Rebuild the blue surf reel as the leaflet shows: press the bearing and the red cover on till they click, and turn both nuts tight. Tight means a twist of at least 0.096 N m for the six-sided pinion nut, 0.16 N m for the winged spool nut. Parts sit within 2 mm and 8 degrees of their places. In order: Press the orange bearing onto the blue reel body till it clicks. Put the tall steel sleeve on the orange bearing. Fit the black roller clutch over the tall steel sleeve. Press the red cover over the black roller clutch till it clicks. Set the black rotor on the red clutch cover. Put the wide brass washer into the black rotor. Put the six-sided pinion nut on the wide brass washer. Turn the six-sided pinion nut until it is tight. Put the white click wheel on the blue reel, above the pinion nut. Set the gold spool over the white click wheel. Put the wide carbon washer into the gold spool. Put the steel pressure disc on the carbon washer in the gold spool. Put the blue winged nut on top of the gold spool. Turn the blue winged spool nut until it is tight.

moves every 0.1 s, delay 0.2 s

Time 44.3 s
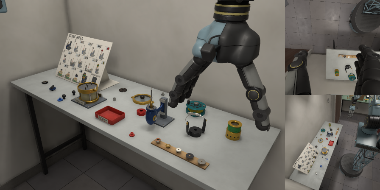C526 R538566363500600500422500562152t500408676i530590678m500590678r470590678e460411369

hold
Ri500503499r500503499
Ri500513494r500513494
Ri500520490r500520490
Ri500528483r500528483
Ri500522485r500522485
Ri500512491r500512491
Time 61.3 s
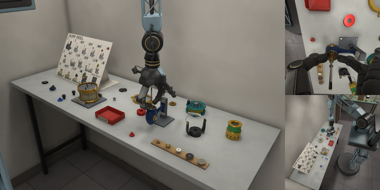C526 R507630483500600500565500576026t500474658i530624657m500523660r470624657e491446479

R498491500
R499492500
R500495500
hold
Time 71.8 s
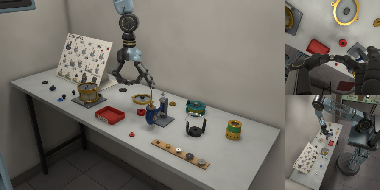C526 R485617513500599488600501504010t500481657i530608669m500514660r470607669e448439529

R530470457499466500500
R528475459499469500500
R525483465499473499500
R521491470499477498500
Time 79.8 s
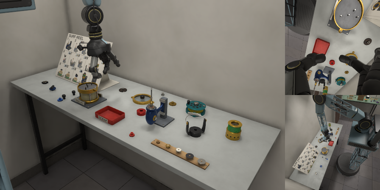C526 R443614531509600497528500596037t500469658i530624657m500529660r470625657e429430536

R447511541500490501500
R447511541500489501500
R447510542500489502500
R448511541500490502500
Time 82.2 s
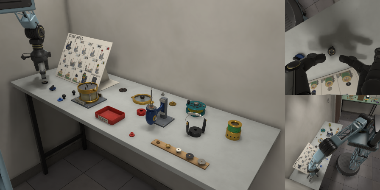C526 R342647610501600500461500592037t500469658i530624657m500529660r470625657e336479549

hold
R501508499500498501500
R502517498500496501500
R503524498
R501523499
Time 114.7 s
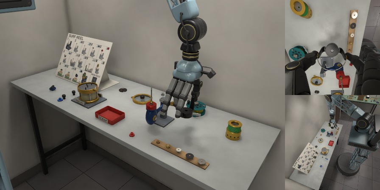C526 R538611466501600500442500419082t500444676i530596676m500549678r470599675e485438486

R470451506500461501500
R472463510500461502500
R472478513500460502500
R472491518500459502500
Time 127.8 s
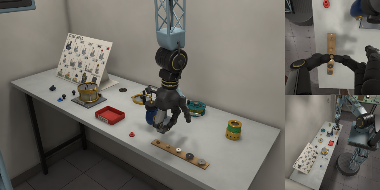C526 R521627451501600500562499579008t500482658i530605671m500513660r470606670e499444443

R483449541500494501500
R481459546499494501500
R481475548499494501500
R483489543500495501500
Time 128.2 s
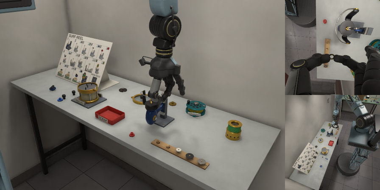C526 R515607465500600500556499583008t500482658i530605671m500513660r470606670e490424454

R487497533500496501500
R491499523500497500500
R494500515500498500500
R496500508
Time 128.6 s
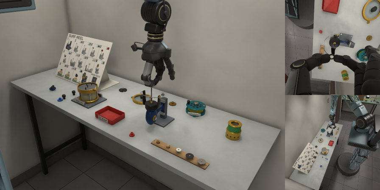C526 R509603480500600500551500586008t500482658i530605671m500513660r470606670e485421466

R498500502
R500500500501499500500
hold
hold
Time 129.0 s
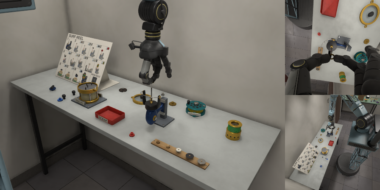C526 R507603483500600500550500587008t500482658i530605671m500513660r470606670e484421467

hold
R499508499
R499517498
R499523498
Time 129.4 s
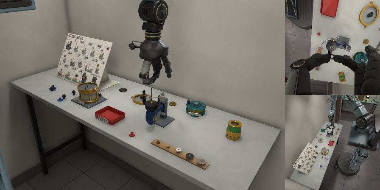C526 R507603483500600500549500587008t500482658i530605671m500513660r470606670e485422467

R500521500
R500516500
R499509500
R500504500
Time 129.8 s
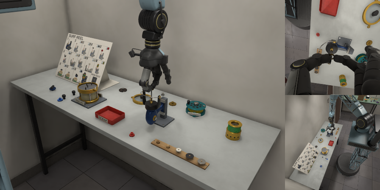C526 R507612483500600500549500587008t500482658i530605671m500513660r470606670e488430469

hold
hold
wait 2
R500502499
R500505499499500500500t500502499
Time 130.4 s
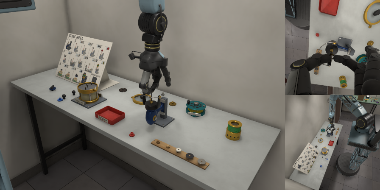C526 R507613483500600500549500587008t500482658i530605671m500513660r470606670e488431470

R500504499t500501500m500499500
Rt500499500m500501500
hold
Rt500498500m500502500
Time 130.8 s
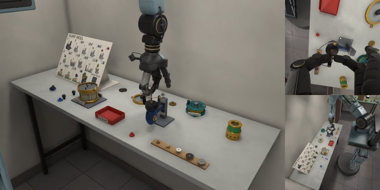C526 R507614483500600499549501587008t500482658i530605671m500513660r470606670e488432471

Rt500498500
Rt500496500i500507496m500505500r500507496
Rt500495500i500513491m500507500r500512492
Rt500497500i500515490r500514490
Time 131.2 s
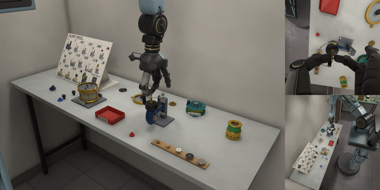C526 R507614483500600499549501587012t500479658i530607670m500515660r470607670e488432471

Ri500512491r500511491
Ri500507494r500508494
Ri500504497r500505496
hold
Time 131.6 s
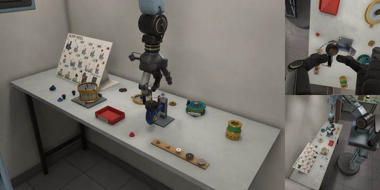C526 R507614483500600499549500587021t500476658i530622659m500521660r470623658e488432471

Ri500505496
Ri500504496
Ri500502498
hold
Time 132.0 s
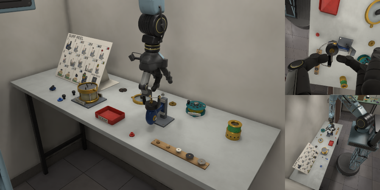C526 R507614483500600499549501587022t500476658i530625657m500521660r470624657e488432471

hold
R500496500t500497500m500503500
R500492500t500493500m500507500
R500487500501501500500t500490500m500510500
R500484500t500489501m500511501
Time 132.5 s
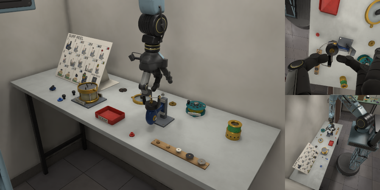C526 R507613483500600500549500587026t500474658i530625657m500524660r470624657e488430471

R500483499500499500500t500488506m500512506
R499486499500497500500t500488511m500512511
R500491500500494500500t500489514m500512514
R500495500500491500500t500490512m500511511
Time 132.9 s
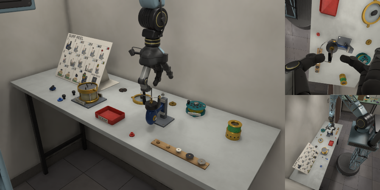C526 R507606483500600500548500588055t500461663i530625657m500539666r470624657e486425468

R500499500500487500500t500490508m500510507
R500500500500483500500t500490504m500509503
R500500500500480500500t500489501m500510501
R500500500500477500500t500488499m500511500
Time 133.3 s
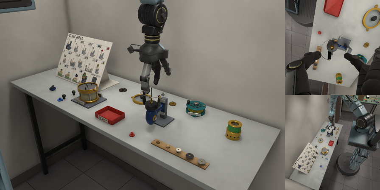C526 R507605483500600500532500595082t500447676i530625657m500552678r470624657e486424467

R499500500500474500500t500490499m500509500
R499500500500472500500m500506500
R499500500500471500500
R499500499500471501500t500498500
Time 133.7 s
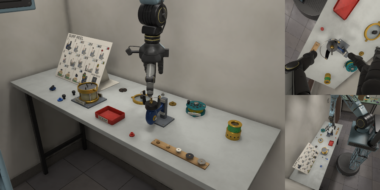C526 R507605483500600500502500600103t500436676i530625657m500563678r470624657e487424464

R499500499500471501500
R500500500500472500500e505502485
R500500500500475500500
R500500501500477500500
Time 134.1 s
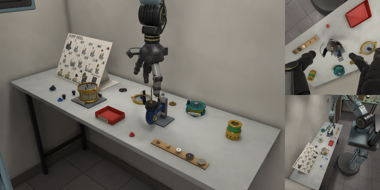C526 R507605482500600500457500590107t500434676i530625657m500564678r470624657e489425459

R500500499501480500500
R500500500501483500500
R499500499500486500500
R499501501500489500500
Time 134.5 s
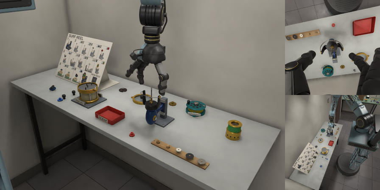C526 R507606482500600500432500574107t500434676i530625657m500564678r470624657e490426454

R500503501500493500500
R500505500500496500500
R500505499
R500504500
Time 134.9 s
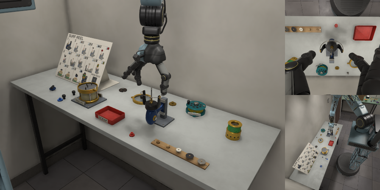C526 R507606483500600500424500565107t500434676i530625657m500564678r470624657e491427453

R500508500
R500513500
R500516500
R500515500
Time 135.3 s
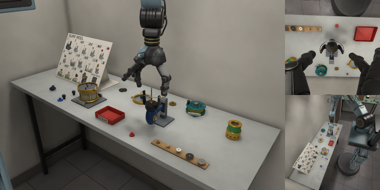C526 R506609482500600500424500565107t500434676i530625657m500564678r470624657e492430455

R499513499
R499511500
R501507501
R500504500t500503500m500499500
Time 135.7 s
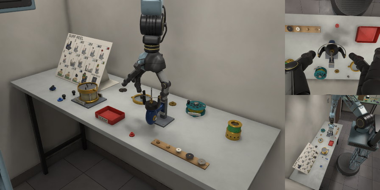C526 R506615482500600500424500565107t500434676i530625657m500564678r470624657e493434459

Rt500506500m500496500
hold
R500500500m500496500
Rm500495500
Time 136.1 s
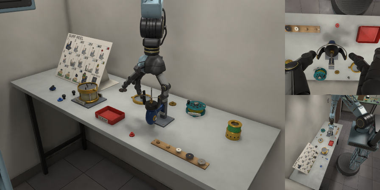C526 R506617482500600500424500565100t500438676i530625657m500562678r470624657e493435460

hold
Rt500502500m500495500
Rt500503500m500495500
Rt500503500m500495500
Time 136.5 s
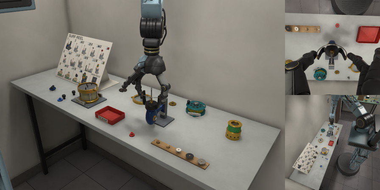C526 R506617482500600500424500565095t500439676i530625657m500557678r470624657e493435460

Rt500503500m500495500
Rt500503500m500495500
Rt500503500m500495500
Rt500504500m500495499
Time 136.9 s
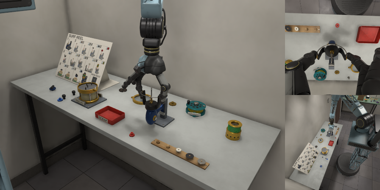C526 R506617482500600500424500565085t500442676i530625657m500551678r470624657e493435460

Rt500501500i500499501m500496500r500500501
Rt500504500i500494505m500492499r500495504
Rt500507500i500493506m500488499r500493506
Ri500493506r500489509
Rt500510500i500492506m500487499r500493505
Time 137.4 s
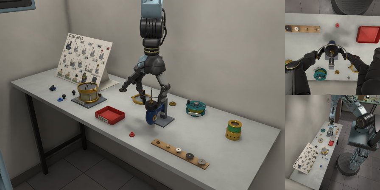C526 R506617482500600500424500565083t500443676i530622659m500549678r470621661e493435460

Ri500492506r500495503
Ri500492506r500498501
Ri500492505r500501499
Ri500492505
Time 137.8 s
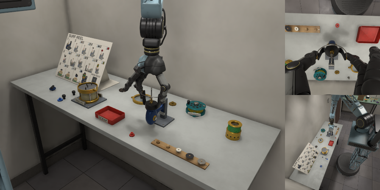C526 R506617482500600500424500565081t500444676i530613667m500549678r470606672e493435460

R500499500500499500500
R500496500i500494503
R500494500500499500500
R500494500i500495502r500505497
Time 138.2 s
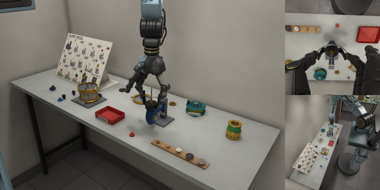C526 R507617482500600500423500564081t500444676i530604672m500549678r470603673e493435459

R500496500i500495502
hold
Ri500496502
hold
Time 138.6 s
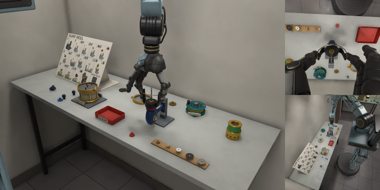C526 R506615482500600500423500564081t500444676i530598675m500549678r470607671e493433458

R500501500
R500502500
R500504500
R500504500
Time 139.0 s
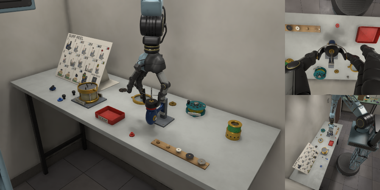C526 R507615482500600500423500564081t500444676i530594677m500549678r470608670e493434458

R500504500
R500503500
R499503500
hold
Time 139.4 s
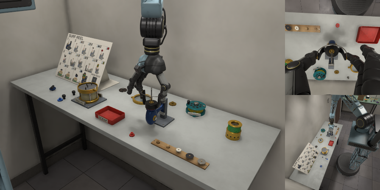C526 R507617482500600500423500564081t500444676i530594677m500549678r470608670e493435459

hold
R500500500
hold
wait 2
Rt500504500m500493500
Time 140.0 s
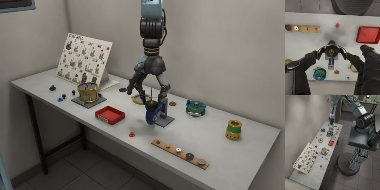C526 R506617482500600500423500564081t500445676i530594677m500549678r470608670e493435460

Rt500501500m500499500
Rt500499500m500501500
Rt500498500
Rm500501500
Rt500498500
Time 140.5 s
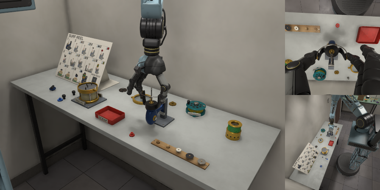C526 R507617482500600500423500564084t500443676i530594677m500551678r470608670e493435460

Rt500494500i500502499m500505500r500501499
Rt500492500i500516492m500510500r500508494
Rt500489500i500517491m500512500r500507495
Rt500489500i500516490m500512500r500515489
